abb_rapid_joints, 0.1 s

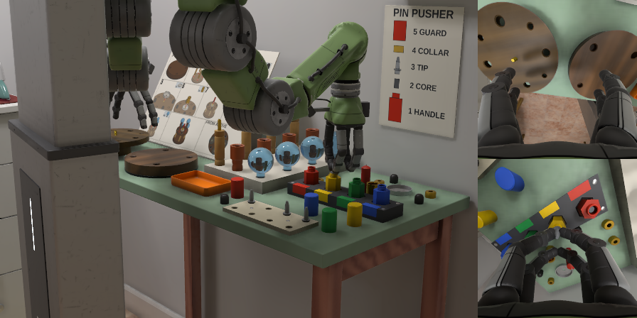R joints -21 -3 35 80 121 147 69, 459 -48 75, 0 0 -100, 30 96 0, 4, tips 18 -10 147, 18 10 146, -18 6 145, -18 -6 146. L joints 69 -35 67 81 60 -148 102, 196 494 109, 0 0 -100, 34 -94 0, 126, tips 18 74 147, 18 -74 147, -18 -74 147, -18 74 147. Torso joints 751. Base. Camera -422 -1125 448, 49 84 -25, 86 -50 0
T_ROB_R: MoveAbsJ [-21.4,-3.1,35.0,80.3,120.7,146.9,69.3], vmax, fine, tool0;
T_ROB_R: g_MoveTo 3.5;
T_ROB_R: Set_thumb [18.1,-9.7,146.8];
T_ROB_R: Set_index [18.4,9.8,146.4];
T_ROB_R: Set_middle [-18.4,6.0,145.4];
T_ROB_R: Set_ring [-18.4,-5.7,145.6];
T_ROB_L: MoveAbsJ [68.8,-35.3,67.0,81.2,60.5,-148.4,101.8], vmax, fine, tool0;
T_ROB_L: g_MoveTo 126.1;
T_ROB_L: Set_thumb [18.4,74.0,146.6];
T_ROB_L: Set_index [18.4,-74.1,146.5];
T_ROB_L: Set_middle [-18.4,-74.1,146.5];
T_ROB_L: Set_ring [-18.4,74.1,146.5];
Set_torso [750.5];
Set_base [0.0,0.0,0.0];

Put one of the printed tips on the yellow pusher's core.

T_ROB_R: MoveAbsJ [-21.4,-3.2,35.1,80.2,120.9,146.7,68.7], vmax, fine, tool0;
T_ROB_R: g_MoveTo 4.7;
T_ROB_R: Set_thumb [18.1,-10.7,146.8];
T_ROB_R: Set_index [18.4,10.8,146.4];
T_ROB_R: Set_middle [-18.4,7.0,145.4];
T_ROB_R: Set_ring [-18.4,-6.7,145.6];
